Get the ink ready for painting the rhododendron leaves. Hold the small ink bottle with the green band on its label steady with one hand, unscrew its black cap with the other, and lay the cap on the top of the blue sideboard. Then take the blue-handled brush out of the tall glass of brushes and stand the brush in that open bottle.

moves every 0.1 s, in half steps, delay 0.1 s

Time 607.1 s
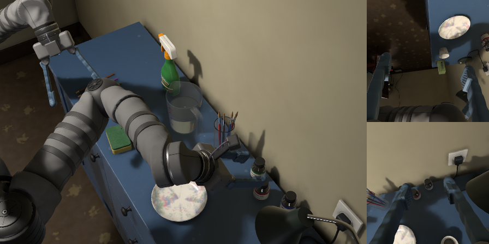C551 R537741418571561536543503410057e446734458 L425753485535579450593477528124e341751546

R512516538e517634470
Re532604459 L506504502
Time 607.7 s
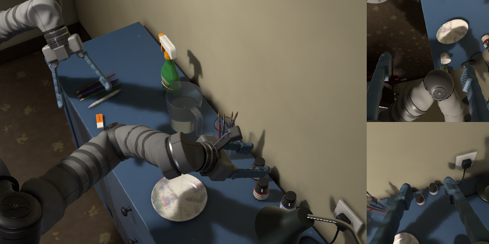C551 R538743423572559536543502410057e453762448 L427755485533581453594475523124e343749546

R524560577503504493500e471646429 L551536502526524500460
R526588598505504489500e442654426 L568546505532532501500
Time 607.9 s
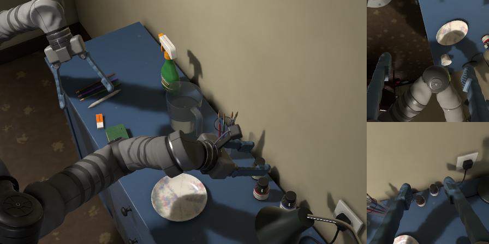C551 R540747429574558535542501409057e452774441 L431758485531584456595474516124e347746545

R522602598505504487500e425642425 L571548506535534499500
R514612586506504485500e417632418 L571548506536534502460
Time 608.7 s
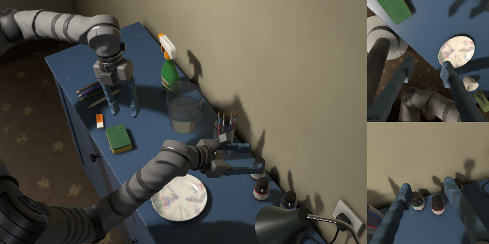C551 R542788455583546532536500407057e427811413 L456775487511598483592484463048e375730533

R495628559505504487500e444534446 L567544506527536509500
R495626559505504489500e457526454 L560540506522532509500
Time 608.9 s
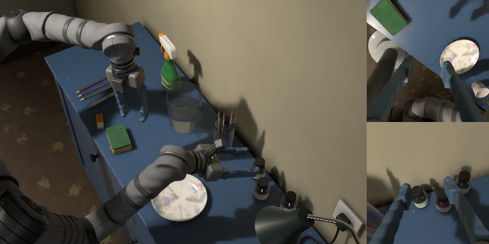C551 R542800460585543531535500406057e422814408 L462779488506599490587490453048e382727527

R495614554505504489500e464516472 L550534504520528509500
R497592544502502490500e480512476 L538526503515520506500
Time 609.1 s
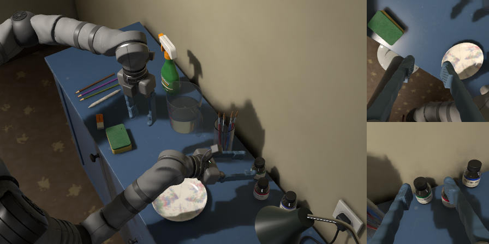C551 R541810465586541530533500406057e419816405 L466782488502600495583496444048e388725522

R496566531e493508480 L526516500511514505500
R499536517502500496500e503504484 L514508502506508502500
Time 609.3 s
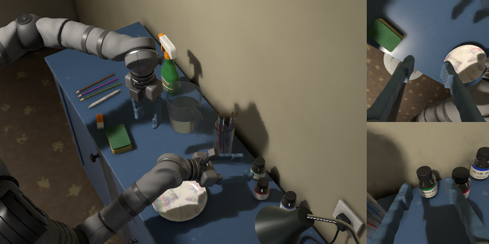C551 R541817468587538530533500405057e418816404 L469784488500600499580499440048e391724518

hold
hold
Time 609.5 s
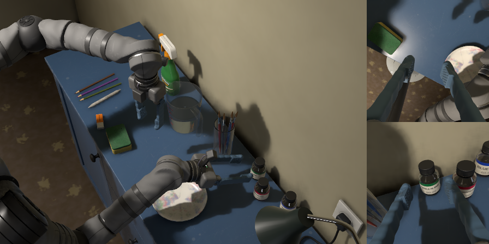C551 R541819469588538530533500405057e418817403 L470784489499600500579500439048e392723517

hold
hold
hold
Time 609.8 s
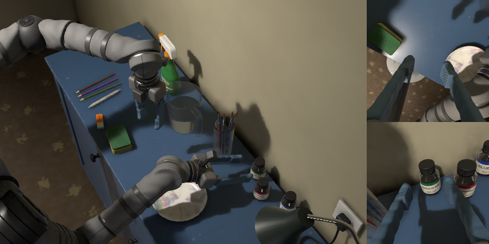C551 R541819469588538530533500405057e418817402 L470784489500600500579500439048e392723517

R514510504
R529520508
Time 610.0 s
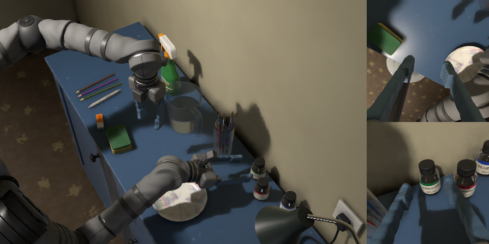C551 R541819469588538530533500406057e418817402 L470784489500600500579500439048e392723517

R542528513
R546528515
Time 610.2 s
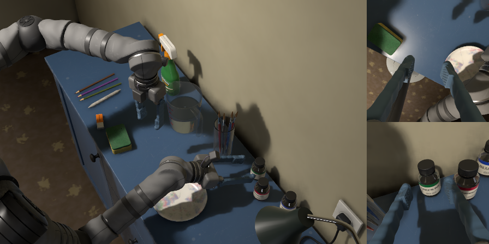C551 R545822470588538530533500405057e421816403 L470784489500600500579500439048e392723517

R543524516
R544522514
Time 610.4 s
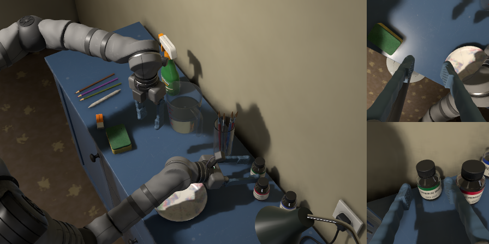C551 R549824471588538530533500405057e425815404 L470784489500600500579500439048e392723517

R539518514
R536516513
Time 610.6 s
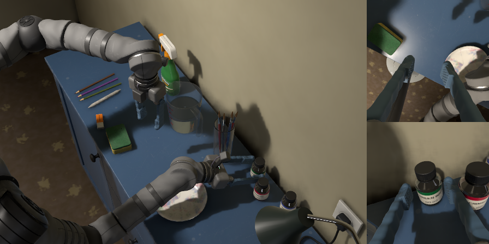C551 R553826473588538530533500405057e428814406 L470784488500600500579500439048e392723517

R522510509
hold
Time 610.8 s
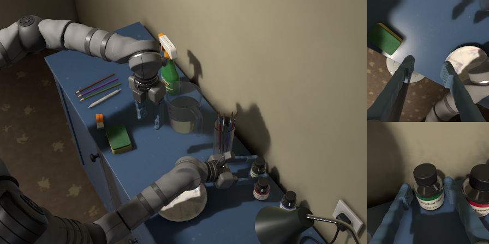C551 R555827474588538530533500405057e430813407 L470784489500600500579500439048e392723517

hold
R500500500500500500460
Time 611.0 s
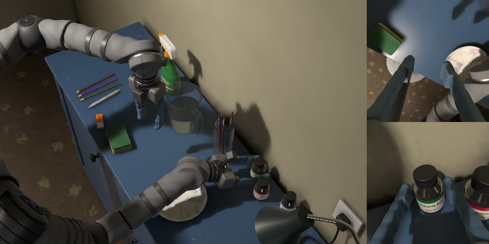C551 R555827474588538530533500405057e430813407 L470784489500600500579500439048e392723517

R500500500500500500460
R500500500500500500460
hold
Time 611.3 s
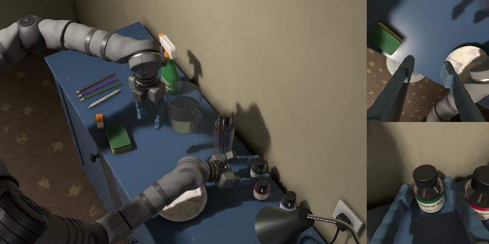C551 R555827474588538530533500405050e430813407 L470784489500600500579500439048e392723517

R500500500500500500460
R500500500500500500490
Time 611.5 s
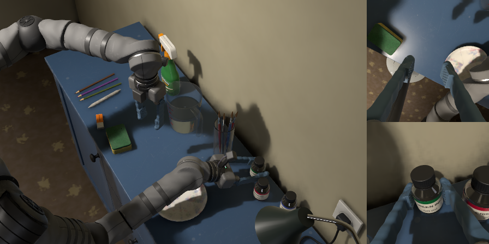C551 R555827474588538530533500405040e430813407 L470784489500600500579500439048e392723517

R500500500500500500490
R500500500500500500490
